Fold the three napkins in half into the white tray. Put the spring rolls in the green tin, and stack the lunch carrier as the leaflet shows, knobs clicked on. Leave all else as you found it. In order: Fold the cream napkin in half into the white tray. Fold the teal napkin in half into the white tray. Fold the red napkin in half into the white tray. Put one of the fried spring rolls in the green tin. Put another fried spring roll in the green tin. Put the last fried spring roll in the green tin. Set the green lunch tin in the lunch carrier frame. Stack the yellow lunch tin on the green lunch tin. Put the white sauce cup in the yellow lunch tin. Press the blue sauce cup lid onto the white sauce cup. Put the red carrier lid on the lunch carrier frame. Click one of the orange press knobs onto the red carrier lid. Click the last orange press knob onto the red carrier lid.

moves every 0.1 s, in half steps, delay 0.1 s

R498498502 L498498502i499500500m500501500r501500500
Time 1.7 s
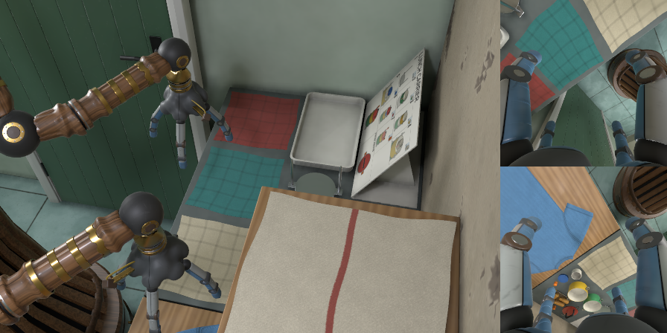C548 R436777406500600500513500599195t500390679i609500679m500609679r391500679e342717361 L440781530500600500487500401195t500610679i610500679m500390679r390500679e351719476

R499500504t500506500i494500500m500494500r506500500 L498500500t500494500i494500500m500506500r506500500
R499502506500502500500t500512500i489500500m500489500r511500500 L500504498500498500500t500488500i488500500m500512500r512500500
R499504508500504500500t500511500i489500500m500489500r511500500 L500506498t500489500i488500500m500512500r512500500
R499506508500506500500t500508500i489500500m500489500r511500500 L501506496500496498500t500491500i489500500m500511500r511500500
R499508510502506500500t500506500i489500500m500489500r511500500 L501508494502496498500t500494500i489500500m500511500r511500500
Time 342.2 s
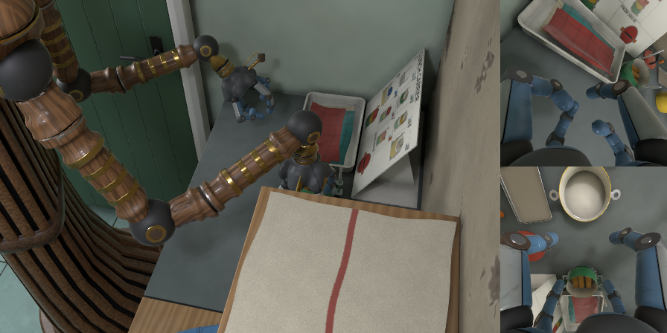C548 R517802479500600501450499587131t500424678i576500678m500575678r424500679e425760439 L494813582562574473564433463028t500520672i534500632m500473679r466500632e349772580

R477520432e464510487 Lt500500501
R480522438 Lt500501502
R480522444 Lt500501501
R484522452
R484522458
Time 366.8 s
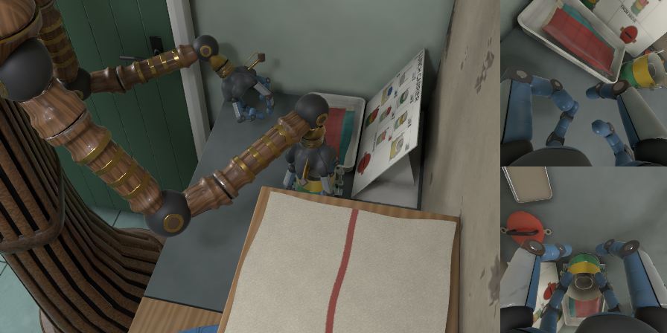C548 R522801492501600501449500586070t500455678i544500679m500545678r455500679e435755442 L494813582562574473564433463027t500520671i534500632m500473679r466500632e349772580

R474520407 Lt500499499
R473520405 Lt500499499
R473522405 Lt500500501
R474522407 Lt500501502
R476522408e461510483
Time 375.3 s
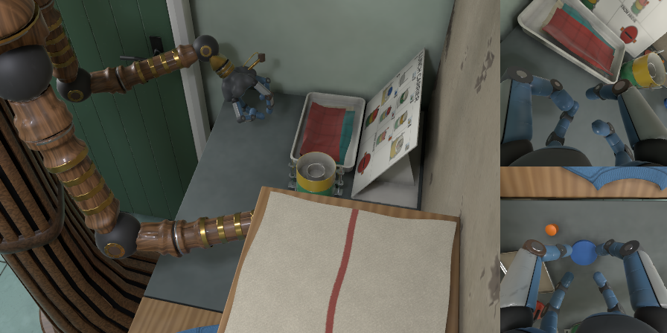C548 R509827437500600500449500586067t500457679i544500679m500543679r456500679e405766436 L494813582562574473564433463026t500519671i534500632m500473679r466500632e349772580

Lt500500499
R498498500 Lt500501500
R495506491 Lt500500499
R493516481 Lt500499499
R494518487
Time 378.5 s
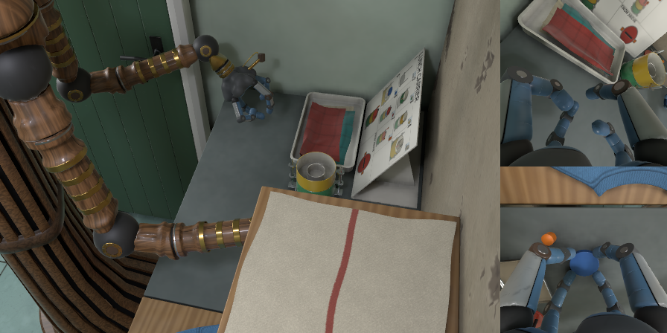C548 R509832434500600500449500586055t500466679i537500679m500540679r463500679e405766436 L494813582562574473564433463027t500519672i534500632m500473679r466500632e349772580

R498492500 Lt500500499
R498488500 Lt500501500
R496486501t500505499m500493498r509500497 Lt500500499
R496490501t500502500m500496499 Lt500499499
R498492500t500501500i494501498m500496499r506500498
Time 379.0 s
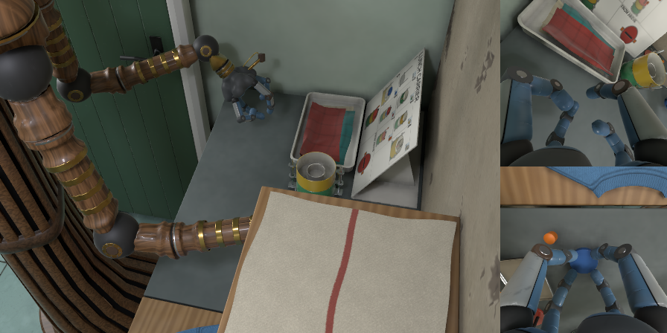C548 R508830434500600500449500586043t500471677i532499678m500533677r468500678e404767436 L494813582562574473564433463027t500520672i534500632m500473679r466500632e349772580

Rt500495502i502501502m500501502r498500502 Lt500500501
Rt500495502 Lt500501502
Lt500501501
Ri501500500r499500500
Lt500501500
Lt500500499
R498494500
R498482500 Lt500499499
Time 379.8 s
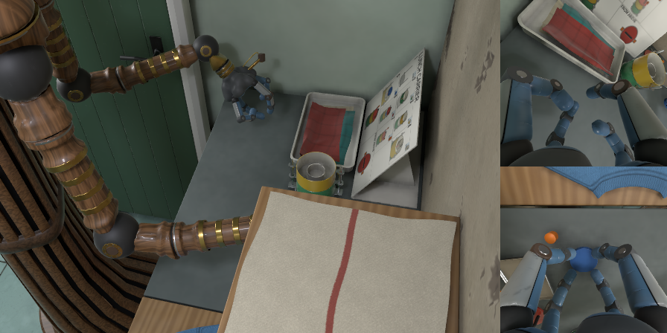C548 R509829434500600500449500586048t500466679i534500679m500534679r466500679e404766436 L494813582562574473564433463028t500520672i534500632m500473679r466500632e349772580

R498472500
R498470502r501500500 Lt500501501
R496474503 Lt500500501
R496484501 Lt500499499
R498494500 Lt500500499
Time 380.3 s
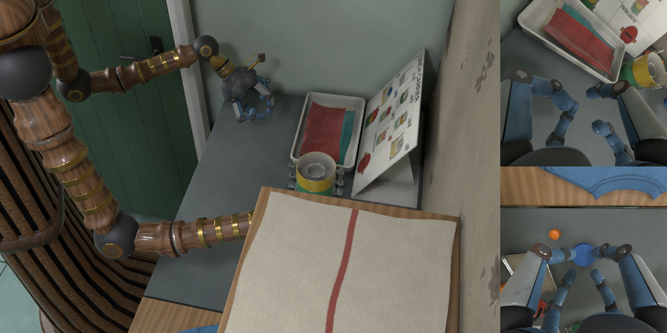C548 R508823434500600500449500586048t500466679i534500679m500534679r466500679e405766436 L494813582562574473564433463027t500520672i534500632m500473679r466500632e349772580

Lt500500499
Lt500499499
Rt500498500i502500501m500501500r497500501 Lt500499500
Rt500485505i520500506m500514504r480500506 Lt500500501
Rt500465508i554500506m500528506r445500506 Lt500501502
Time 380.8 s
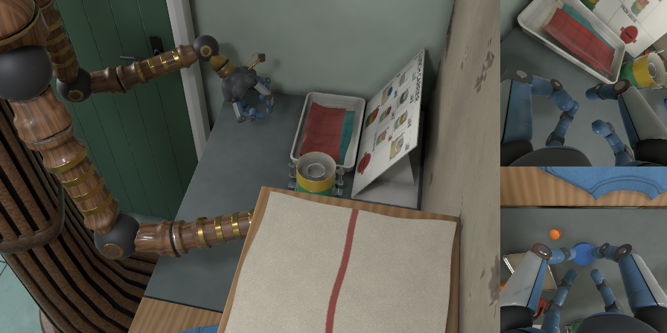C548 R508823434500600500449500586049t500466679i534500679m500534679r466500679e405766435 L494813582562574473564433463026t500519670i534500632m500473679r466500632e349772580

Rt500447505i582500493m500558503r407500487 Lt500501501
Rt500449497i579500481m500560497r419500480 Lt500500499
Rt500466494i559500474r450500479 Lt500501500
Rt500478494m500523494 Lt500500499
Ri516500488r485500489 Lt500499499
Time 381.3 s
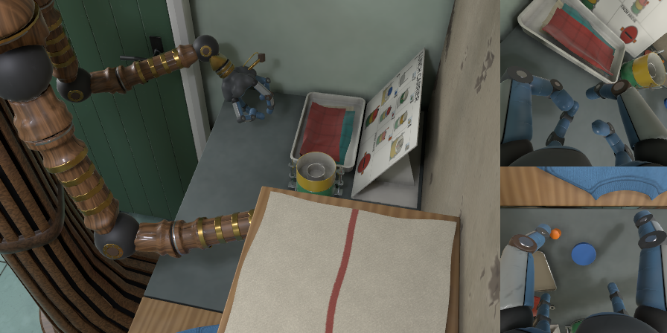C548 R508823434500600500449500586179t500402683i630500670m500601682r369500669e405766435 L494813582562574473564433463027t500520671i534500632m500473679r466500632e349772580

Rt500494498i507500494 Lt500499499
Rt500497498 Lt500500501
Rt500508499m500497499 Lt500501502
Rt500514500m500491500
Rm500489500 Lt500500499
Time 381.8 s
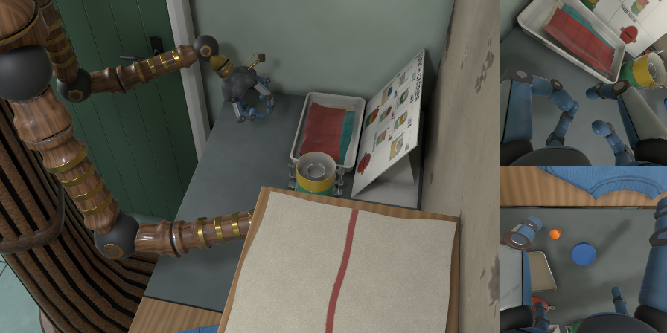C548 R508823434500600500449500586195t500392679i645500658m500608679r356500659e405766435 L494813582562574473564433463027t500520672i534500632m500473679r466500632e349772580

Rt500508500m500489500 Lt500501500
Rt500505500m500489500 Lt500500499
Rm500489500 Lt500499499
Rt500505500m500489500 Lt500499499
Rt500506500m500489500 Lt500500501
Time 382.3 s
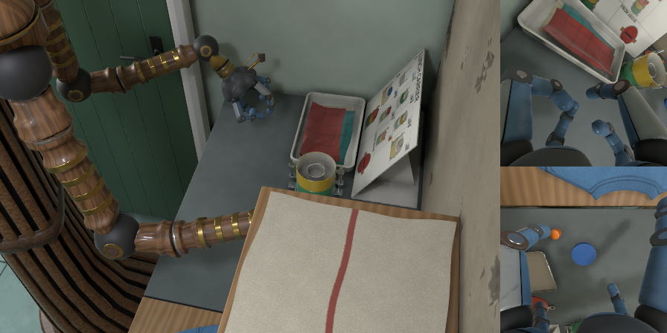C548 R508823434500600500449500586163t500408679i646500658m500590679r356500659e405766435 L494813582562574473564433463027t500520671i534500632m500473679r466500632e349772580

Rt500507500m500489500 Lt500501502
Rt500508500m500489500 Lt500501501
Rt500508500m500489500 Lt500500499
Rt500508500m500488500 Lt500501500
Rt500507500m500488500 Lt500500499
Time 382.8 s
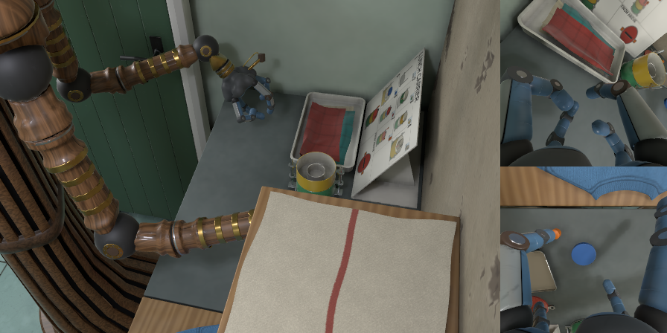C548 R508823434500600500449500586135t500419679i646500658m500574679r356500659e405766435 L494813582562574473564433463027t500520672i534500632m500473679r466500632e349772580

Rt500508500m500488500 Lt500499499
Rt500508500m500488500
Rt500510500m500488500 Lt500500501
Rt500512500m500487500 Lt500501502
Rt500512500m500487496 Lt500501501
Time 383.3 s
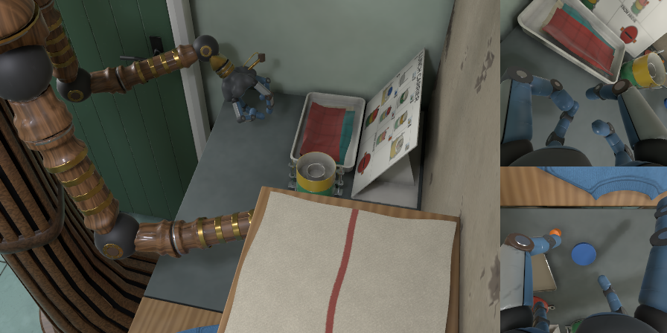C548 R508823434500600500449500586104t500432679i646500658m500556679r356500659e405766435 L494813582562574473564433463026t500519671i534500632m500473679r466500632e349772580

Rt500513500m500494500 Lt500500499
Rt500513499m500496497 Lt500501500
Rt500513496m500498498 Lt500500499
Rt500504498i499500501m500491495r499500499 Lt500499499
Rt500502499i501500500m500500499r498500498
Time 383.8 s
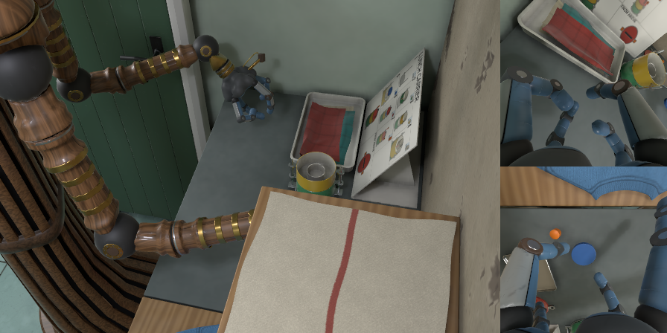C548 R508823434500600500449500586071t500453678i646500658m500544676r356500659e405766435 L494813582562574473564433463028t500520672i534500632m500473679r466500632e349772580

Rt500502498m500501500 Lt500500501
Lt500501502
Rr497500497 Lt500501501
Rt500501500 Lt500500499
Lt500500499
hold
R498502500t500501500i501500499m500499500r498500498 Lt500499499
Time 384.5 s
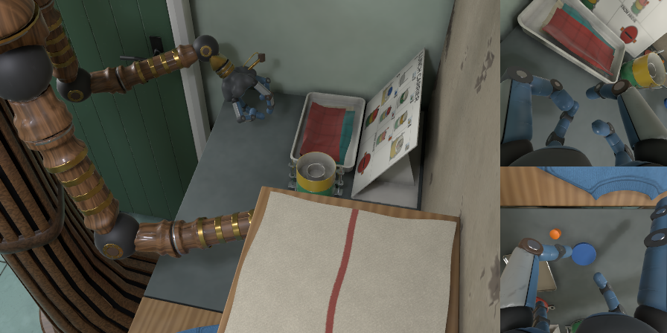C548 R508823434500600500449500586066t500457675i645500658m500542675r357500660e405766435 L494813582562574473564433463027t500520671i534500632m500473679r466500632e349772580

R498512502t500504499i499500500m500495498r499500499
R498520502t500500501i501500499m500499500r497500497 Lt500500501
R498526502t500503499i501500499m500495498r498500498 Lt500501502
R498528502t500505498i499500501m500492497r502500501 Lt500501501
R498526502t500508496i494500505m500488495r506500505 Lt500500499
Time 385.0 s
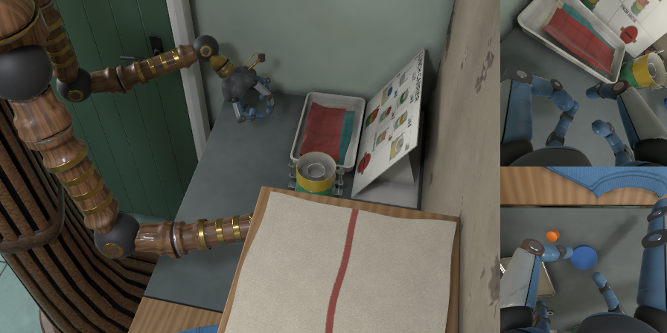C548 R509828434499600500449500586059t500460675i643500661m500539674r358500662e405766436 L494813582562574473564433463027t500520672i534500632m500473679r466500632e349772580

R498520500i491500507m500492496r507500505 Lt500500499
R496514501t500494501i505500495m500509502r494500495
R496510501t500493501i506500495m500511503r493500494 Lt500499499
R498510500t500493501i509500492m500513504r490500491 Lt500499500
R496512503t500498500m500514506 Lt500500501
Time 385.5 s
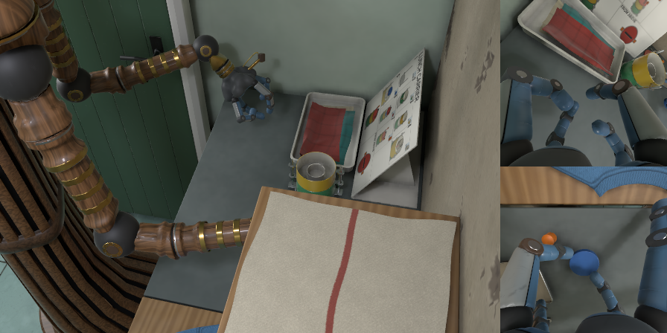C548 R509833434500600500449500586052t500460673i643500660m500531668r359500662e405767437 L494813582562574473564433463026t500519671i534500632m500473679r466500632e349772580

Rt500500499m500516507 Lt500501502
Ri503500497m500518508 Lt500501501
Ri503500497m500520509 Lt500500499
Ri503500497m500521510r499500500 Lt500501500
Rm500523510 Lt500500499
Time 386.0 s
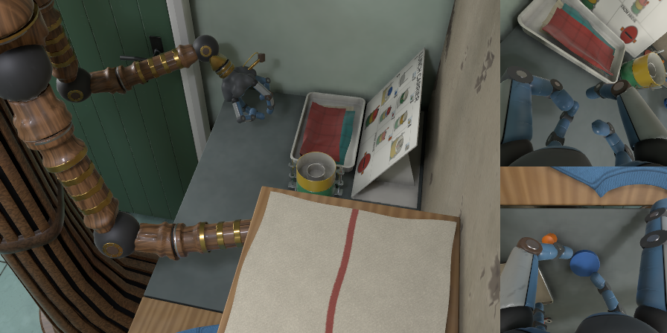C548 R509833434500600500450500586054t500459672i641500662m500533667r355500657e405766436 L494813582562574473564433463027t500520672i534500632m500473679r466500632e349772580

Ri503500497m500525511 Lt500499499
Ri506500494m500526511
R495510507t500501500m501527511 Lt500500501
R495500507t500496506m501534515 Lt500501502
R493490509m501536515 Lt500501501
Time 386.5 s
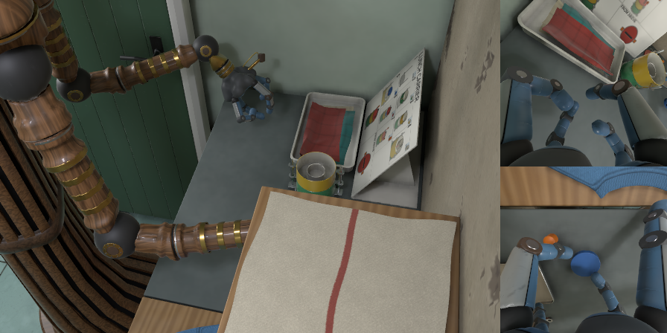C548 R509832433500600501450499586057t500460672i640500663m500536670r354500657e405766436 L494813582562574473564433463027t500519672i534500632m500473679r466500632e349772580

R495486505498500498500t500497505m500522509
R498478502t500498502m500496500 Lt500501500
R498482500m499482496 Lt500500499
Rm500483496
R498494500m500489497 Lt500499499
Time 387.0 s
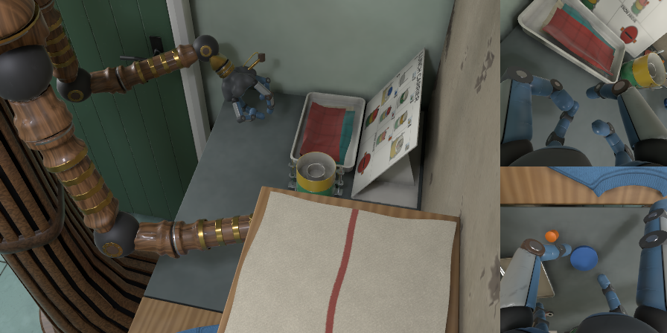C548 R509829434500600500449500586079t500454679i640500663m500553681r354500657e404767437 L494813582562574473564433463027t500520672i534500632m500473679r466500632e349772580

hold
R498498500 Lt500501501
Lt500500501
Lt500499499
Lt500500499
R496502503 Lt500500499
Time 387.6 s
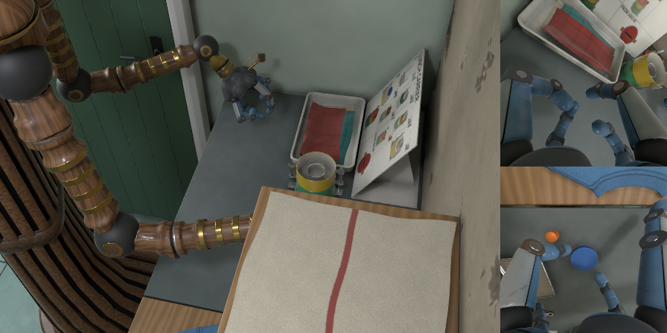C548 R509828434500600500450500586072t500454679i640500663m500546679r354500657e405767437 L494813582562574473564433463026t500519671i534500632m500473679r466500632e349772580

R496512503 Lt500499499
R496516501 Lt500499500
R498514500 Lt500500501
R498510500 Lt500501502
R498504500 Lt500501501
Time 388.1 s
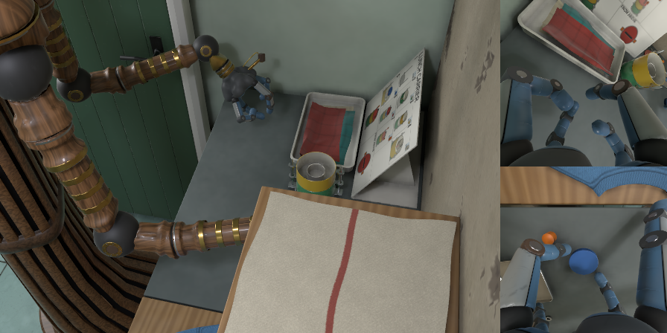C548 R509832434500600500449500586072t500454679i640500663m500546679r354500657e404767437 L494813582562574473564433463026t500519671i534500632m500473679r466500632e349772580

R498502500 Lt500500499
Lt500501500
Lt500500499
Lt500499499
Lt500499499
Rt500506493m500494493 Lt500500501
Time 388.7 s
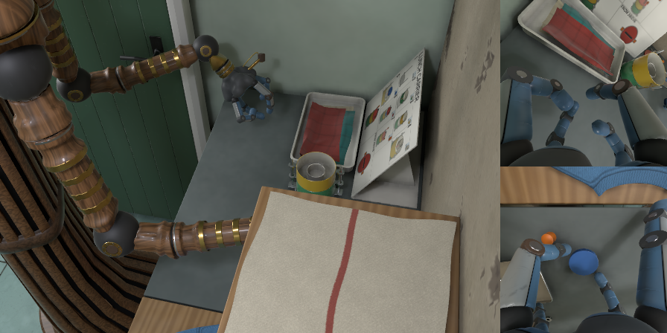C548 R509832434500600500450500586072t500454679i640500663m500546679r354500657e404767437 L494813582562574473564433463026t500519671i534500632m500473679r466500632e349772580

R498504500t500510488m500488485 Lt500501502
R498504500t500511486m500488486
R498502502t500509492m500494495 Lt500500499
R496502503t500501500i505500496m500500501r501500501 Lt500501500
R496502501t500496503i506500495m500500498r500501500 Lt500500499
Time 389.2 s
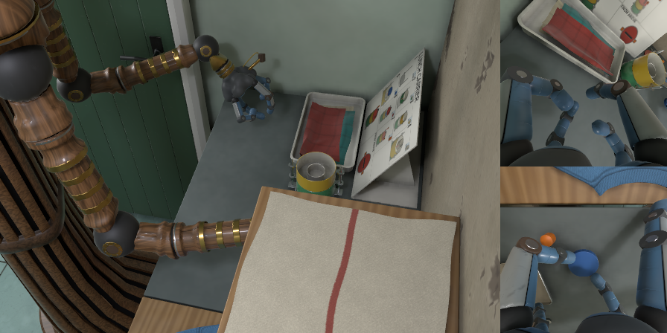C548 R509834434500600500450500586046t500467664i640500663m500533665r354500657e404767437 L494813582562574473564433463027t500520672i534500632m500473679r466500632e349772580

Rt500494505m500498498 Lt500499499
R498504502m500498498 Lt500499499
Rt500500502m500498499 Lt500500501
R498502500t500506494i499500501m500496498r502499501 Lt500501502
Rt500507493i495500504m500495497r505499505 Lt500501501
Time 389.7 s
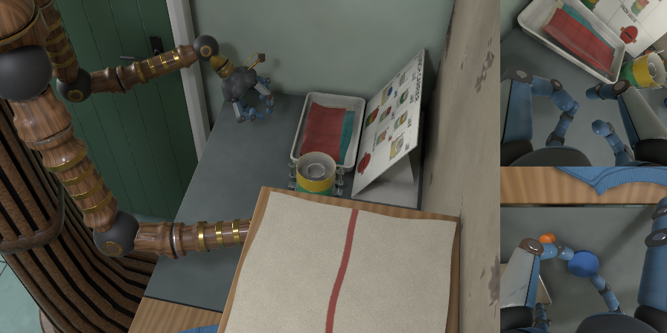C548 R509834434500600500450500586050t500462669i646500658m500531663r354501658e404767437 L494813582562574473564433463027t500519672i534500632m500473679r466500632e349772580

Ri492500506r507500506 Lt500500499
Ri492500506r506500504 Lt500501500
Rt500502499i492500506m500498499r506500505 Lt500500499
Rt500502499i492500506m500498500r508500506 Lt500499499
Rt500502499i492500505m500498500r508500505
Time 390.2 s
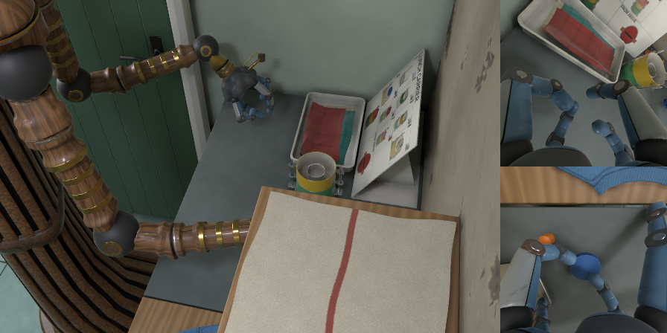C548 R508835434500600500449500586038t500469662i635500666m500526660r364500666e404767437 L494813582562574473564433463027t500520671i534500632m500473679r466500632e349772580

Rt500501500i512500490m500504503r489500491 Lt500500501
Rt500500501m500505503r481500484 Lt500501502
R498494500t500495503i512500491m500510506r484500486 Lt500501501
R498484502t500488510i505500496m500513511r494500495 Lt500500499
R498478502t500485516m500521519r498500498 Lt500501500
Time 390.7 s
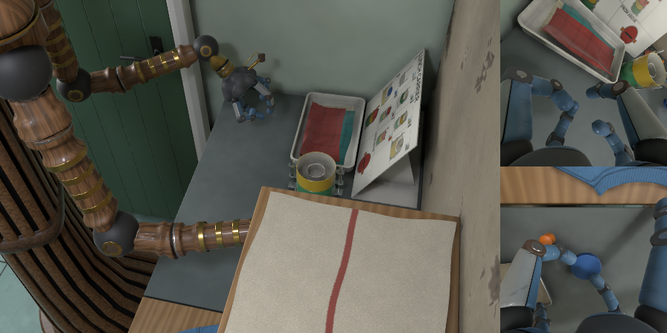C548 R509834434500600500450500586045t500467664i645500659m500532664r355500658e404767437 L494813582562574473564433463027t500520672i534500632m500473679r466500632e349772580

R498476500i501500499m500520517 Lt500500499
R496478501m500518512r499500499 Lt500499499
R496486503t500497502m500511505
R498486502500502500500t500500499m500496498 Lt500500501
R498490502500506500500m500492496 Lt500501502
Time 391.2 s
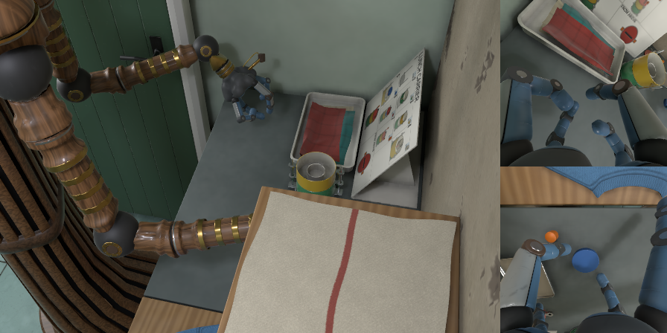C548 R508828434500600500450500586081t500453680i646500657m500554683r353500657e404767437 L494813582562574473564433463026t500519671i534500632m500473679r466500632e349772580

R498492500500512500500 Lt500501501
R496492501500518500500 Lt500500499
R498494502500524500500 Lt500500499
R499494504500530500500
R498494502500534500500 Lt500499499
